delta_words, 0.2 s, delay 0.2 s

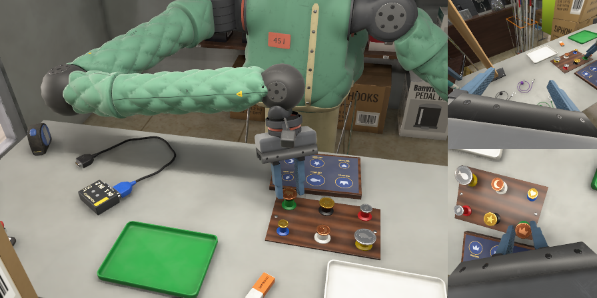R 98 595 666, 7 94 -32, -98 0 -21, 33. L 557 404 663, -54 39 -75, -65 37 66, 110. Camera 642, -3 59 81, 100 6 0

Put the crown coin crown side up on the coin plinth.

R right 1 down 7 near 4 tipaway 0 close 10 L right 0 tipaway 0
